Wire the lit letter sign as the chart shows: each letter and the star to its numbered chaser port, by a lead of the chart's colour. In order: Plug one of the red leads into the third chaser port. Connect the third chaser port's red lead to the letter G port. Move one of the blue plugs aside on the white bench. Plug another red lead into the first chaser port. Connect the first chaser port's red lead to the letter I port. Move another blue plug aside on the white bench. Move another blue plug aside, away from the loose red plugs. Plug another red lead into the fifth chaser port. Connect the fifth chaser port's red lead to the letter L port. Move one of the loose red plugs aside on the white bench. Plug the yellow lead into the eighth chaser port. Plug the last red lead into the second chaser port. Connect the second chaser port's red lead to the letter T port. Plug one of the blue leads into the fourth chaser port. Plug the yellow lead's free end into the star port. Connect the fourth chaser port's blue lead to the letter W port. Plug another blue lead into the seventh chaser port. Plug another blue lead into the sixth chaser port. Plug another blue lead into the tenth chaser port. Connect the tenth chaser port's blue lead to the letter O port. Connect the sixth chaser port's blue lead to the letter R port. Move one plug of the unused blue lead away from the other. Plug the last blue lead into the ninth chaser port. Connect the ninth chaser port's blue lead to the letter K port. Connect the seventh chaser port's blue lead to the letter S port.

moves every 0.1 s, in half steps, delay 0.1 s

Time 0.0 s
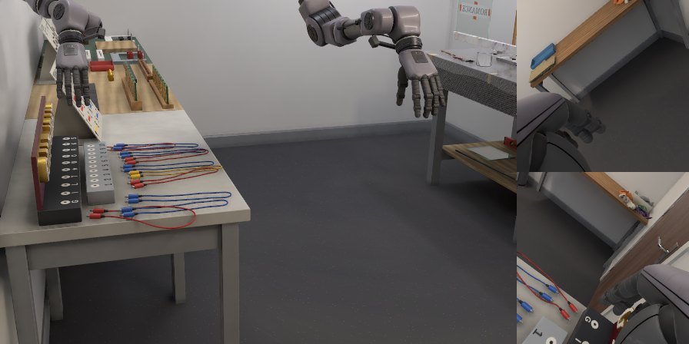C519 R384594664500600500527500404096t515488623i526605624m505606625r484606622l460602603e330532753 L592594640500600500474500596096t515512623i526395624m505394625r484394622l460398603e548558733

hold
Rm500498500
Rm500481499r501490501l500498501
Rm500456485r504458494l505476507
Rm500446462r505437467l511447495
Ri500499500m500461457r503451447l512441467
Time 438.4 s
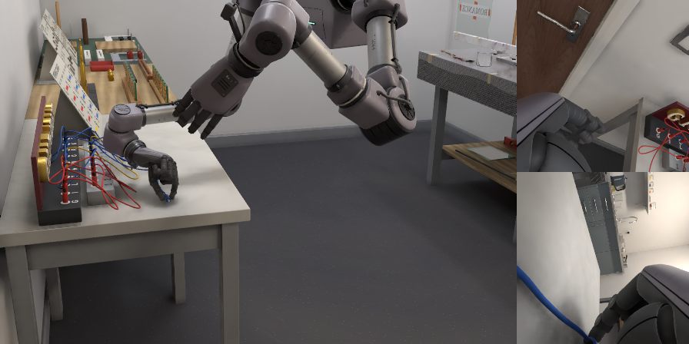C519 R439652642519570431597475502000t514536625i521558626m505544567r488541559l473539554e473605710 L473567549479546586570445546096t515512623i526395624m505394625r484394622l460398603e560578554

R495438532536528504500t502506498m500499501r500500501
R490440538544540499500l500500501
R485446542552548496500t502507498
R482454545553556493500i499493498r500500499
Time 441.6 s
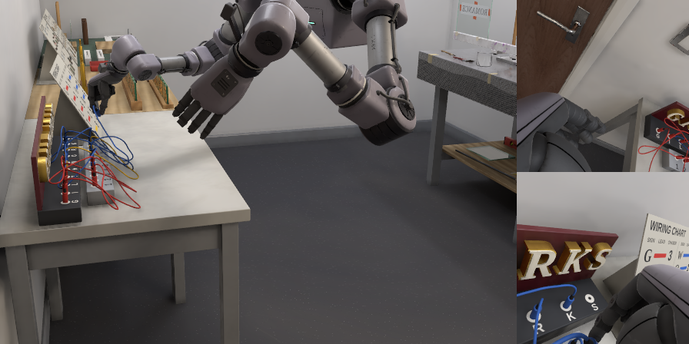C519 R378619727489599497424494565000t513537624i521558626m505544565r488542558l472540552e467583764 L473567549479546586570445546096t515512623i526395624m505394625r484394622l460398603e560578554

R447518552477560542500
R447520552475558541500
R447524547473558542500
R448530543470558541500
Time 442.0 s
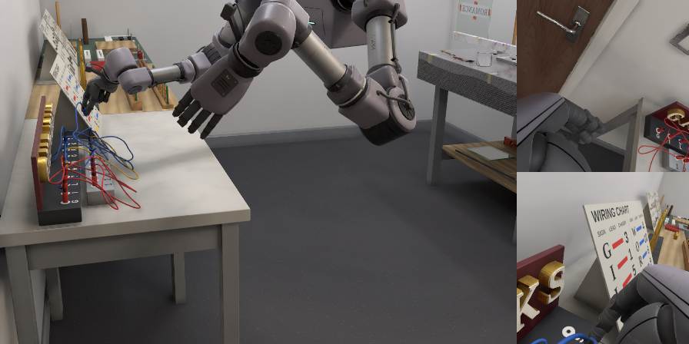C519 R366621738459591493462489592000t513537624i521558626m505544565r488542558l472540552e467587759 L473567549479546586570445546096t515512623i526395624m505394625r484394622l460398603e560578554

R449536534469556537500
R451542529471554530500
R456544520474548522500
R466548512479542512500
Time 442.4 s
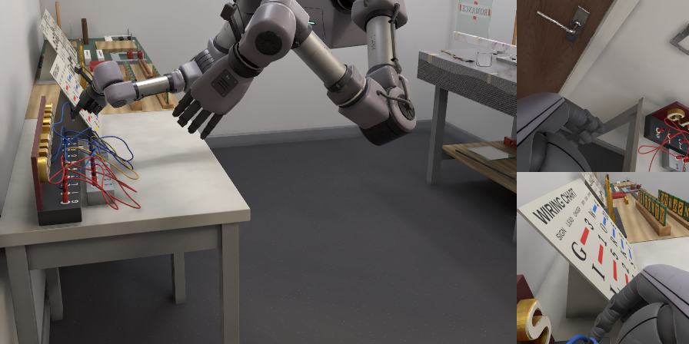C519 R354627747433575498502505600000t513537624i521558626m505544565r488542558l472540552e461591748 L473567549479546586570445546096t515512623i526395624m505394625r484394622l460398603e560578554

R475546507482534504500
R482542502484526497500
R489532500490518495500
R496518500494512496500
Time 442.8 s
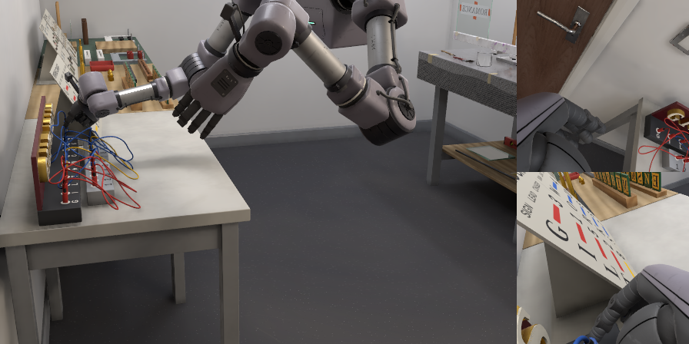C519 R347636750428570507529521593000t513537624i521558626m505544565r488542558l472540552e453591736 L473567549479546586570445546096t515512623i526395624m505394625r484394622l460398603e560578554

Ri500494498
Rt502505499i500496499m500500501
Rm500500502r500499501l500499501
Rt502506498r500499502l500499502
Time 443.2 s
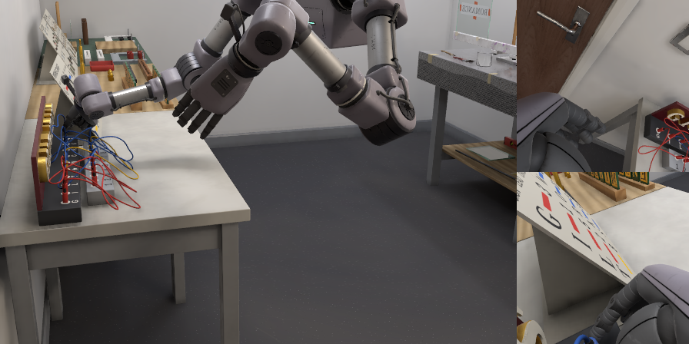C519 R346640751431571509536523590000t513537624i521559626m505544565r488542558l472540552e450591732 L473567549479546586570445546096t515512623i526395624m505394625r484394622l460398603e560578554

Rm500499502
R499504503498500501500
R498510505495498504500
R498512505493498505500
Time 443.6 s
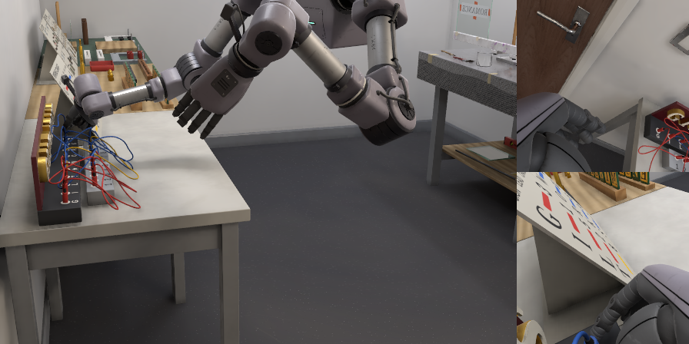C519 R346640750431571509536523590000t513537624i521559626m505544567r488541560l473539554e450591733 L473567549479546586570445546096t515512623i526395624m505394625r484394622l460398603e560578554

R499510503
R500508500
R500508500
R500510500
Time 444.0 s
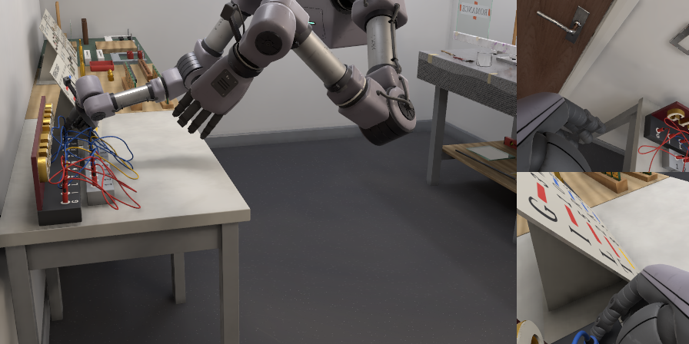C519 R346642751429570506535527590000t513538624i521559626m505543567r488541560l473539554e451591733 L473567549479546586570445546096t515512623i526395624m505394625r484394622l460398603e560578554

R500508500
R502508499
R504508500
R504508500
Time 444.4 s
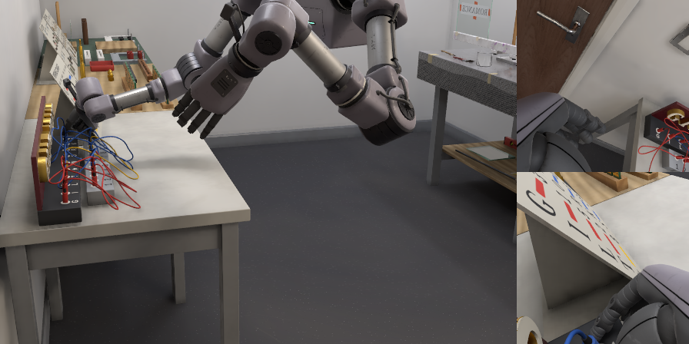C519 R346643751429570506534527590000t513538624i521559626m505543567r488541560l473539554e451591733 L473567549479546586570445546096t515512623i526395624m505394625r484394622l460398603e560578554

Ri500494498
R502506499i499493498
Rt500506498m500501499
Rr500500499l500500499
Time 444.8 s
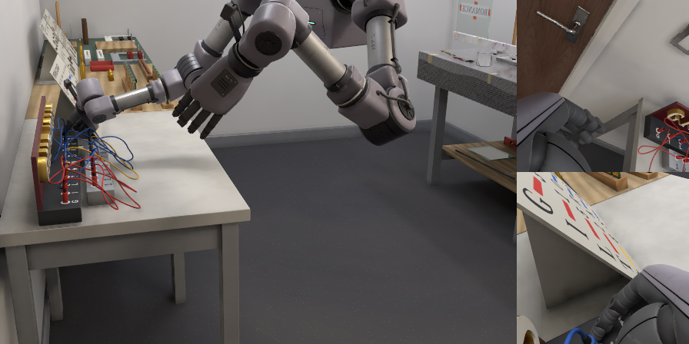C519 R346644751429570506534527590000t514537624i521559626m505543567r488541560l473539554e451591733 L473567549479546586570445546096t515512623i526395624m505394625r484394622l460398603e560578554

Rt501508498i500493498
R504506499t501509497i499491497m500500498r500501498l500501498
Rt502509497m500500497r500501498
R506508498r500501498l500501498
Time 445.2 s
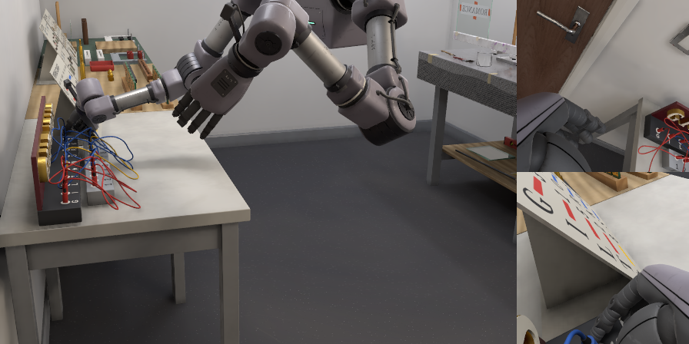C519 R346644751429570506534527590000t513537624i521558626m505544566r488541559l473539553e451591733 L473567549479546586570445546096t515512623i526395624m505394625r484394622l460398603e560578554

Rt502508498
R504508499m500501499
hold
hold
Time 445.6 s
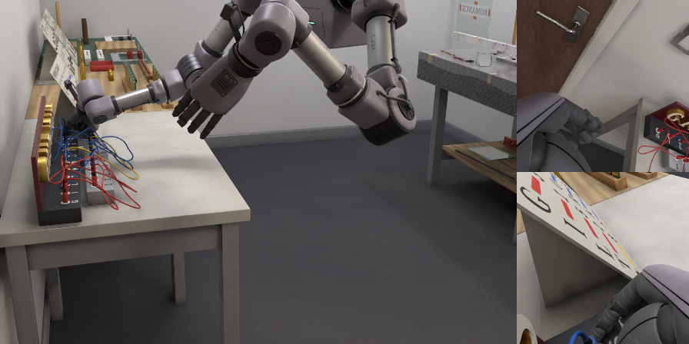C519 R346644751429570506534527590000t513537624i521558626m505545563r488543557l472540551e451591733 L473567549479546586570445546096t515512623i526395624m505394625r484394622l460398603e560578554

Ri500493498r500500499
R502504499t501504499i500497499
R500498500t500499500i500501500r500500501
R498490501r500500501
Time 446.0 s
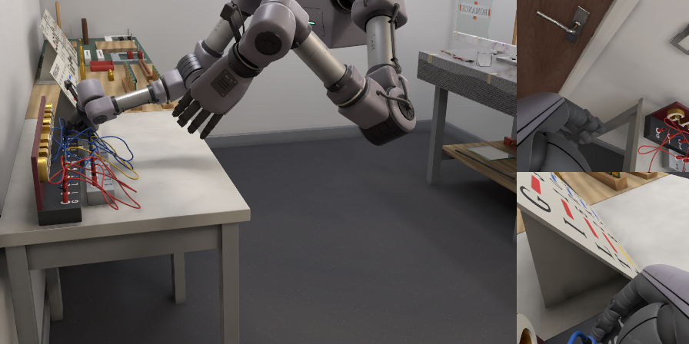C519 R346644751429570506534527590000t513537624i521558626m505545563r488543556l472540551e451591733 L473567549479546586570445546096t515512623i526395624m505394625r484394622l460398603e560578554

R496478501504500494500t500499500
R494468502507500491500t500499500i500501500
R494476500t500498500i500502500
R496490500501500497500t500497500i500503500
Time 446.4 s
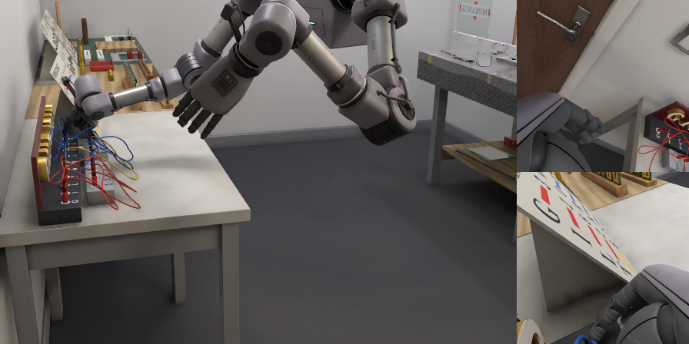C519 R346640751431572508535524590002t512535624i522560626m505545563r488543557l472540551e450590733 L473567549479546586570445546096t515512623i526395624m505394625r484394622l460398603e560578554

Rt501498500i500501500m500499504r500499503l500499503
Rt502499500m500498507r500498506l501498505
R500500500500498500500t502499500i500499499m500498508r500498506l501498506
R501500502500488500500m500500506r500499505
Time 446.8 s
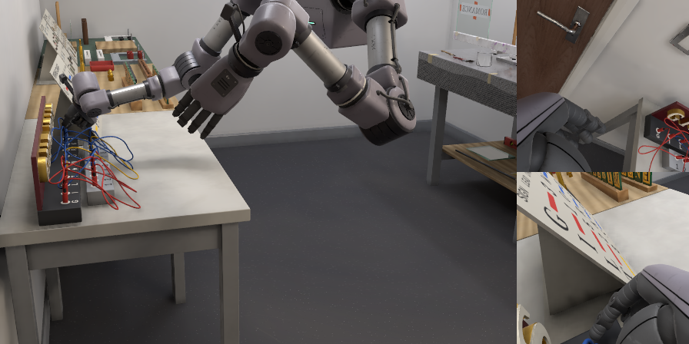C519 R345639751432573508536523591005t513533624i522562626m505544565r488542559l472539553e449590732 L473567549479546586570445546096t515512623i526395624m505394625r484394622l460398603e560578554

R500500506500478500500m500500504l500500503
R500500506500482500500t501500500r500500502l500500502
hold
R499500498500498500500r500500501
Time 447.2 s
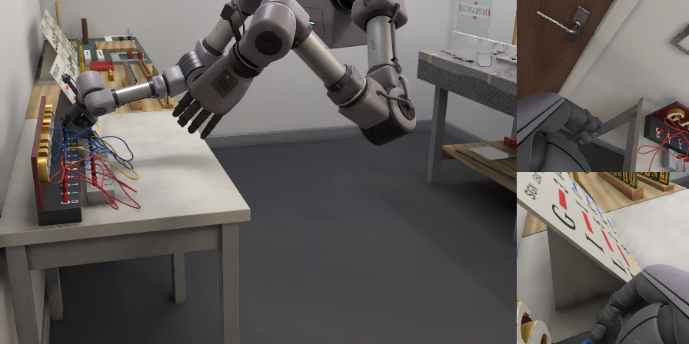C519 R346639752432573501526523594005t514532624i522561625m505543574r489540565l473538559e452590737 L473567549479546586570445546096t515512623i526395624m505394625r484394622l460398603e560578554

hold
R500500500t500501500i500499500
Rt500504500i500496500
Rt500504500
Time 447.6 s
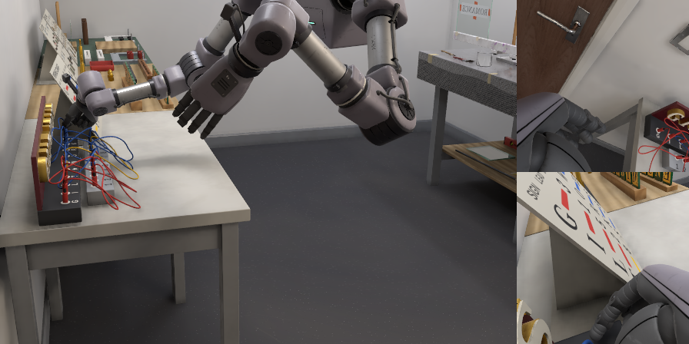C519 R345639752432573501525523594004t515532624i522560625m505543574r489540566l473538559e452590737 L473567549479546586570445546096t515512623i526395624m505394625r484394622l460398603e560578554

Rt501504499i500497499
R500502500t501514496i499487495m500500498r500500498l500500498
R500504500t500499500i500501500m500500501r500499500l500500501
R500506500t501507498i500493498m500500499r500500499l500500499
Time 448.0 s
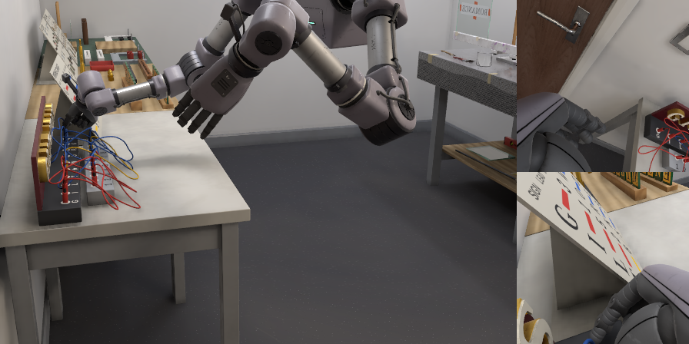C519 R345639752432573501525523594000t515537624i521556625m505543574r489540566l473538559e452590737 L473567549479546586570445546096t515512623i526395624m505394625r484394622l460398603e560578554

R504510500t502518493i499483492m500500497r500500497l500500498
R506510498t502523490i498479489
R508514497t502521492i498481491m500500497r500500497l500500498
R508518499t503519492i499484492m500500497r500500497l500500498
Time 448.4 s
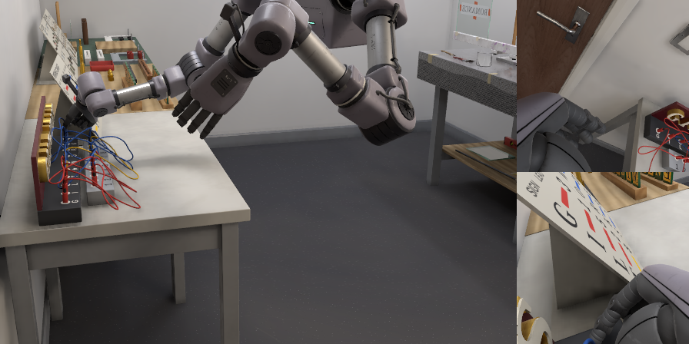C519 R345640751431573500525523594000t514539623i521553624m505543571r489540563l473538557e452590737 L473567549479546586570445546096t515512623i526395624m505394625r484394622l460398603e560578554

R509520501t504518493i499485493m500500497l500500498
R511522500t503516494i499487494m500500497r500501497l500500498
R508522499t503514495i499488495m500500497r500501497l500501498
R508524499t503513496i499489496m500500497l500501498
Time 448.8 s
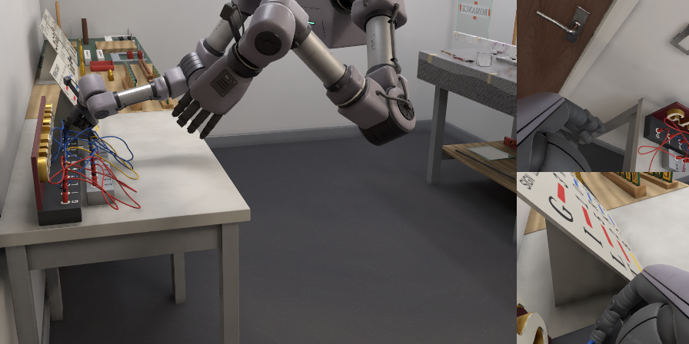C519 R346641751431572500525523594000t514538623i521553624m505543567r489540559l473538554e453591737 L473567549479546586570445546096t515512623i526395624m505394625r484394622l460398603e560578554

R510526498t502512496i499490496r500501498l500501498
R512528498t502512496i499491496m500501498l500501498
R512528498t501511497i499493497r500501499
Rt501510497m500501499r500501499l500501499
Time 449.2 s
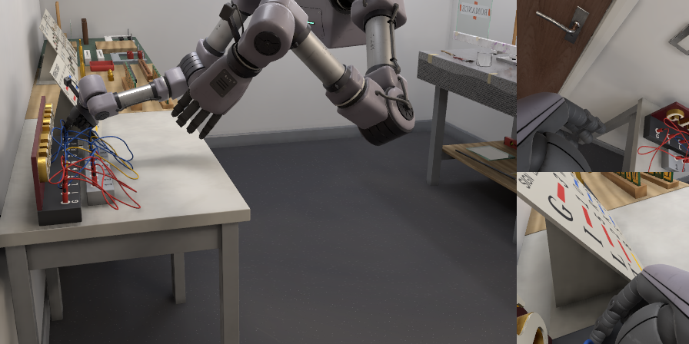C519 R346641751430572501524523594000t515538624i521553624m505544564r488542556l473539552e453591737 L473567549479546586570445546096t515512623i526395624m505394625r484394622l460398603e560578554

Rt501511497
hold
R512526498
R506514498t501506498i500497499m500500502r500499503l500499502
R502500499t500497500i501506501m500498507r500499505l501498505
R512490498t500491500i501512501m500499507r500497507l501498506
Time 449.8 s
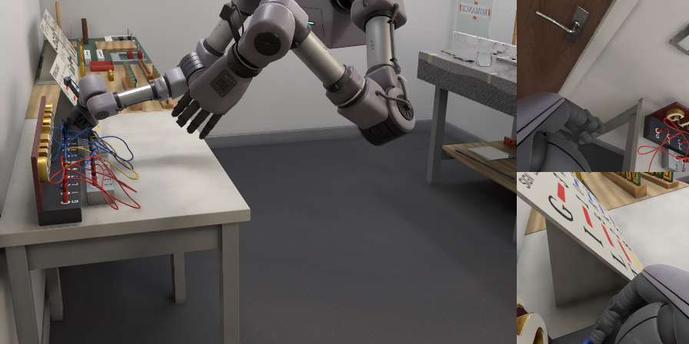C519 R346641751431572500524523594000t515537624i521554624m505544564r488542557l472539552e453591737 L473567549479546586570445546096t515512623i526395624m505394625r484394622l460398603e560578554

R522480496t500489500i501512501m500500506r500498507l500498506
R528462494t500492501m500500506r500499505l500500504
R528448490t500497501m500500504r500500503
R532434484i500500501
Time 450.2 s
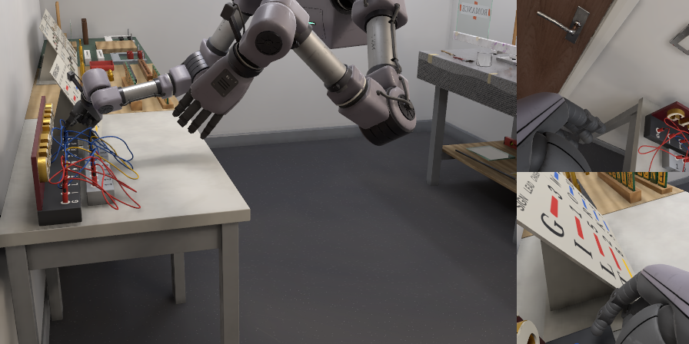C519 R350636750432573501525523594013t515527624i522566625m505543573r489540565l473537559e456591741 L473567549479546586570445546096t515512623i526395624m505394625r484394622l460398603e560578554

R539428477i500499500
R553436470
R568446464
R577462461
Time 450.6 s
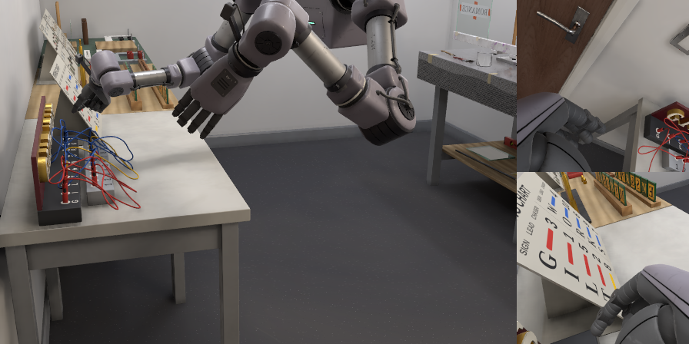C519 R360622745432573501525523594013t515527625i522565625m505543574r489540566l473538560e460589750 L473567549479546586570445546096t515512623i526395624m505394625r484394622l460398603e560578554

R577470461
R572478463
R565480468
R556484473
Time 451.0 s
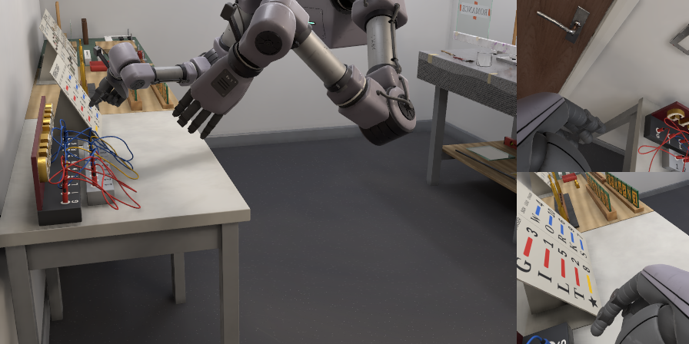C519 R374616738432573501525523594013t515527625i522565625m505543574r489540566l473538560e468590755 L473567549479546586570445546096t515512623i526395624m505394625r484394622l460398603e560578554

R547488476
R537492480
R531494485
R518496491
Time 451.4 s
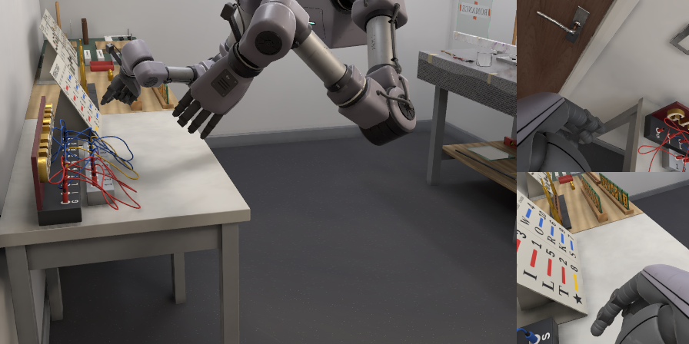C519 R385613732432573501525523594013t515527625i522565625m505543574r489540566l473538560e474593754 L473567549479546586570445546096t515512623i526395624m505394625r484394622l460398603e560578554

hold
hold
hold
hold
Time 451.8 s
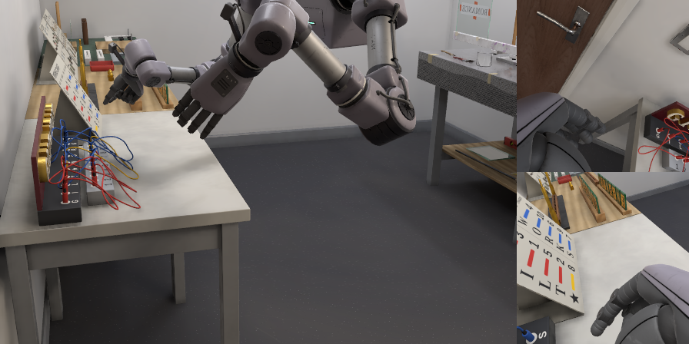C519 R387613732432573500525523594013t515527625i522565625m505543574r489540566l473538560e476594753 L473567549479546586570445546096t515512623i526395624m505394625r484394622l460398603e560578554

hold
hold
hold
hold
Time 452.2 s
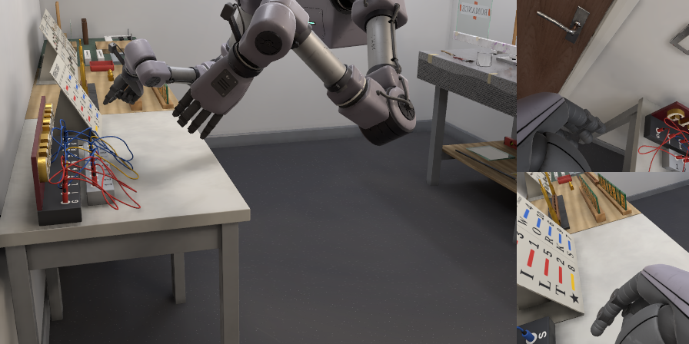C519 R386613732432573501525523594013t515527625i522565625m505543574r489540566l473538560e476594753 L473567549479546586570445546096t515512623i526395624m505394625r484394622l460398603e560578554

hold
hold
hold
hold
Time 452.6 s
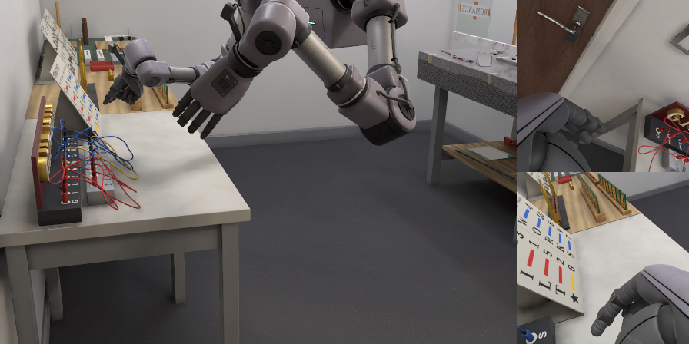C519 R386613732432573501525523594013t515527625i522565625m505543574r489540566l473538560e476594753 L473567549479546586570445546096t515512623i526395624m505394625r484394622l460398603e560578554

done
